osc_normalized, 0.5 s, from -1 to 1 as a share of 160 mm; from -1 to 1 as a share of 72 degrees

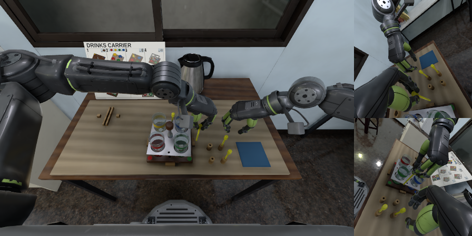R 378 -208 167, 0 0 -100, 34 94 0, 26, tips 15 26 124, 24 67 125, 6 67 125, -10 40 66, -21 39 59. L 372 -80 199, 3 1 -100, -25 97 0, 5, tips 15 -37 125, 23 -54 126, 6 -59 125, -10 -42 58, -22 -41 52. Base. Head 0 52. Camera 98 -1 589, 62 0 -78, 0 -100 0

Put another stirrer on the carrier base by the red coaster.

[-0.008, 0.099, -0.079, 0.003, -0.001, 0.061, 0.46, 0.000, 0.000, 0.000, 0.000, 0.000, 0.000, 0.000, 0.000, 0.000, 0.000, 0.000, 0.000, 0.000, 0.000, 0.000, 0.150, 0.168, -0.044, 0.006, -0.010, -0.186, 1.00, -0.003, -0.007, -0.003, 0.000, 0.000, 0.000, 0.001, 0.008, -0.001, 0.000, 0.000, 0.000, -0.002, -0.006, -0.007, 0.000, 0.000, 0.000, 0.000, 0.000]
